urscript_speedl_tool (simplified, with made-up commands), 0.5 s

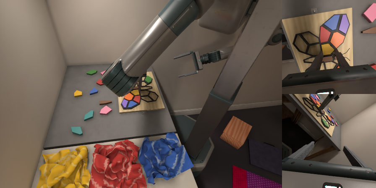R 300 634 959, -91 41 3, -27 -66 71, 128. L -9 672 733, 0 100 0, -99 0 -17, 51. Base. Camera 691, 3 69 72, 100 -5 0

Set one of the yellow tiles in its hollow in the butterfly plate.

right: speedl(in_tool([0.000, 0.000, 0.000, 0.00, 0.00, 0.00]), a=5)
right: rq_move(0)
left: speedl(in_tool([0.000, 0.000, 0.000, 0.00, 0.01, 0.00]), a=5)
left: rq_move(124)
set_base([0.000, 0.000, 0.000])
